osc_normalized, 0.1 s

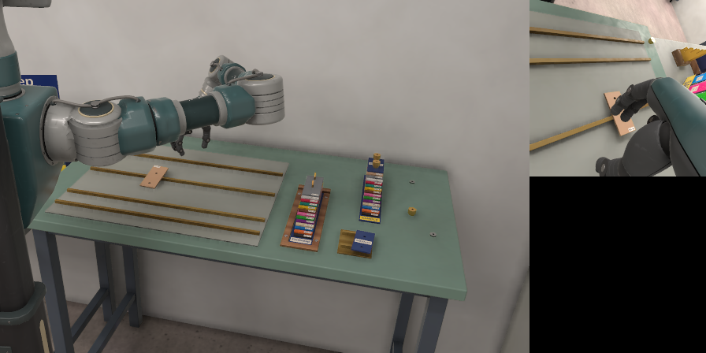R 499 -276 108, 13 2 -99, -51 86 -5, 53, tips 15 13 125, 24 81 126, 6 81 125, -10 40 66, -21 39 60. Base. Camera -862 -474 768, 88 0 -48, 2 -100 4

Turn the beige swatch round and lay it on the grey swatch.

[0.025, 0.116, -0.005, 0.019, -0.003, -0.217, -0.11, 0.000, 0.000, 0.000, 0.000, 0.000, 0.000, 0.000, 0.000, 0.000, 0.000, 0.000, 0.000, 0.000, 0.000, 0.000, 0.000, 0.000, 0.000]
